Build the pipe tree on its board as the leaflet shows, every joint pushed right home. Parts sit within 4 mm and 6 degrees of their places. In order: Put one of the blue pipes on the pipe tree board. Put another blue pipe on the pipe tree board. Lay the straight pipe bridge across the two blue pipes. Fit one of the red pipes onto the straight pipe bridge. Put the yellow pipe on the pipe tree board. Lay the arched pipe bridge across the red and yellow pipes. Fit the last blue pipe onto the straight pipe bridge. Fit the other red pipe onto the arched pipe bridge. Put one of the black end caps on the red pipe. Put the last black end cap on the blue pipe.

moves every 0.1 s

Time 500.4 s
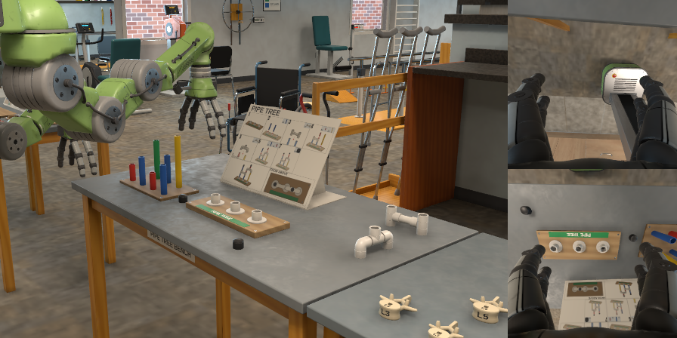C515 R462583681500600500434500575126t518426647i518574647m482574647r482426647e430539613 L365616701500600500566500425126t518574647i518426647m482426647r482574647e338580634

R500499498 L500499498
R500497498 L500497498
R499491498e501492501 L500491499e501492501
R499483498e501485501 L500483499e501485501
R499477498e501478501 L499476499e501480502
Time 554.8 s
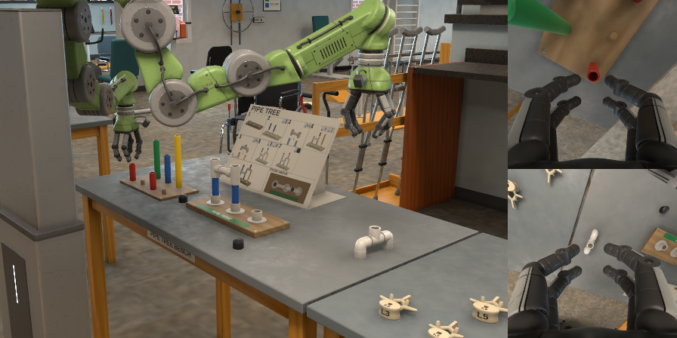C515 R565567600499600500412499547032t518475646i518524646m482524646r482476646e495532587 L389626774500600500464500407032t518524646i518476647m482475647r482524646e382564698

R503496494
hold
Re499490500
Re499490500
Re499490500
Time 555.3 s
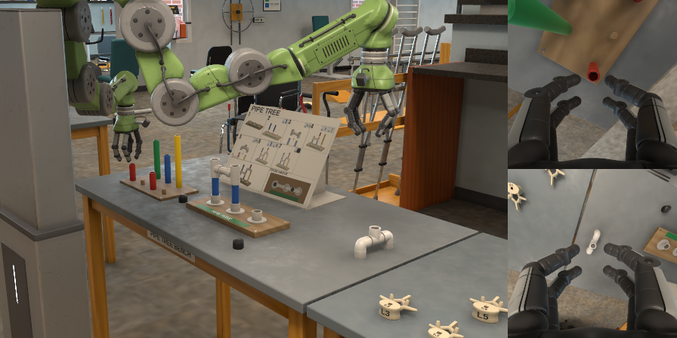C515 R566566599500600500412500548032t518475646i518524646m482524646r482476646e495531586 L389626775500600500464500407032t518524646i518476647m482475647r482524646e382564698

Re499490501
Re499490501
Re499490501
L499504499
L498513499
L497518499
L498518499
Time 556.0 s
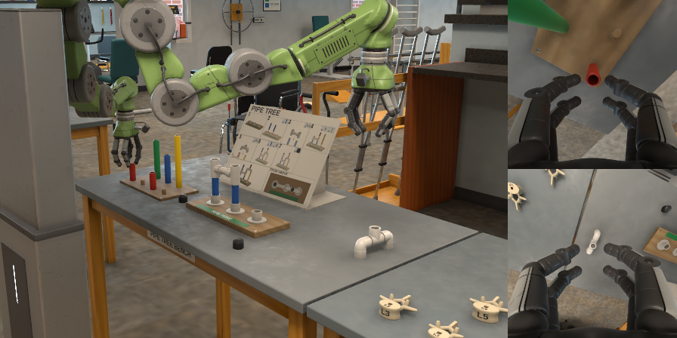C515 R566566599500600500412500548032t518475646i518524646m482524646r482476646e495531586 L389631775500600500464500407032t518524646i518476647m482475647r482524646e382565698

L499512499
L499505499
hold
hold
hold
L500499499t500496500i500506500m500505500r500495500
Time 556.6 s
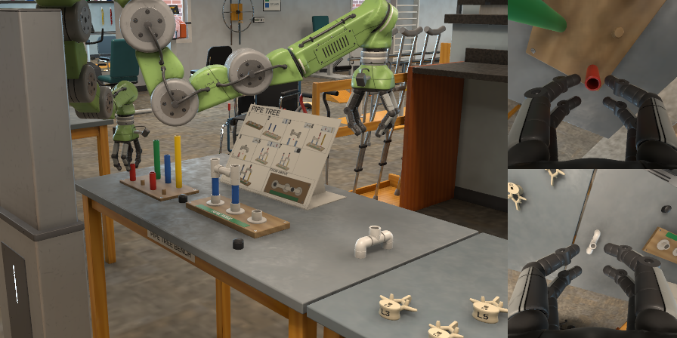C515 R566566599500600500412500548032t518475646i518524646m482524646r482476646e495531586 L389634774500600500464500407032t518524646i518476647m482475647r482524646e382566698

hold
Lt500496500m500505500
Lt500496500i500506499m500505500r500495500
Lt500496500i500506500m500505500r500495500
Lt500496500m500505500
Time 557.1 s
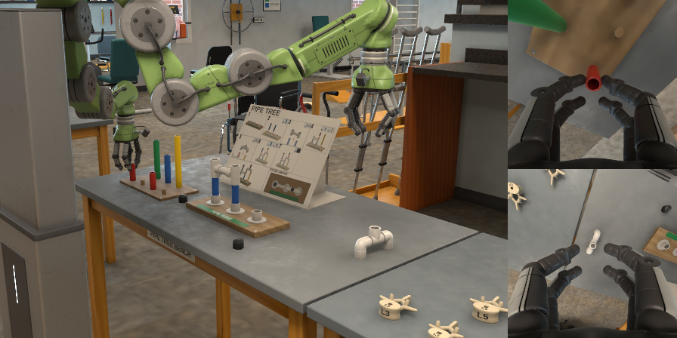C515 R566566599500600500412500548032t518475646i518524646m482524646r482476646e495531586 L389634775500600500464500407019t518518646i518483647m482482647r482518647e382566698

Lt500501500i500499500m500505500r500495500
Li500500499m500505500r500495500
Lm500505500r500495500
Lm500505500r500495500
Lm500505500r500495500
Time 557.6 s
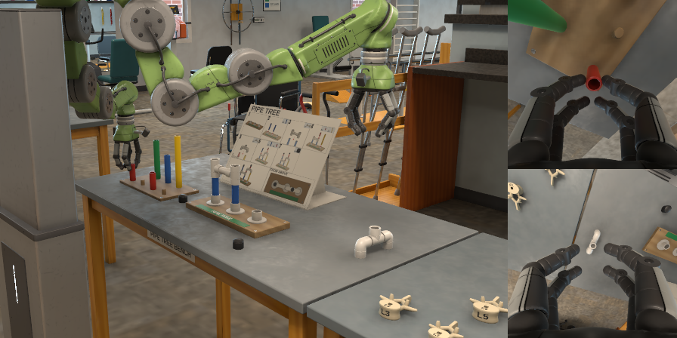C515 R566566599500600500412500548032t518475646i518524646m482524646r482476646e495531586 L389634774500600500464500407020t518520646i518483646m482490647r482510647e382566698

Lm500505500r500495500
Lm500505500r500495500
Lt500497499i500505499m500505498r500496498
Lt500490497i500515495m500513493r500487493
Lt500483494i500523490m500522488r500479488
